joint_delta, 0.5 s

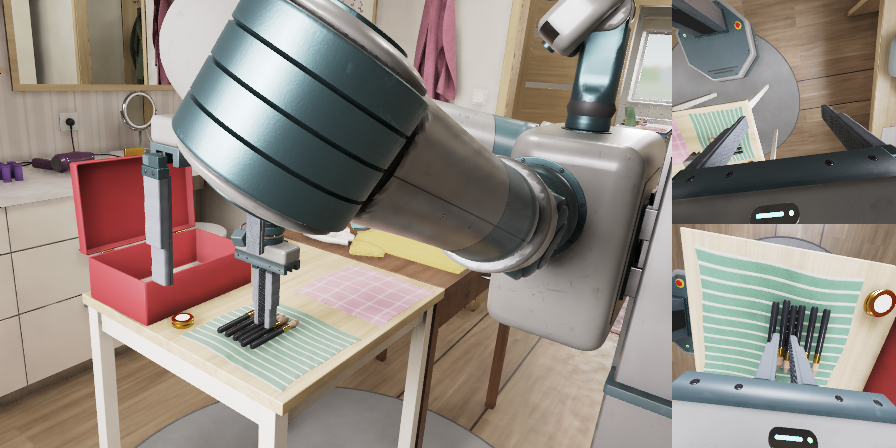R joints 102 -9 -118 84 -73 62 -5, 533 163 35, 0 0 -100, 100 1 0, 17. L joints 16 109 7 129 119 -96 38, 338 467 303, 1 0 -100, 1 100 0, 128. Torso joints 645. Base. Camera -111 859 534, 55 -78 -30, -80 -59 7

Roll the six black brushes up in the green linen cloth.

R506500498501507497498500 L499503505498504499500500 T515 B500500500
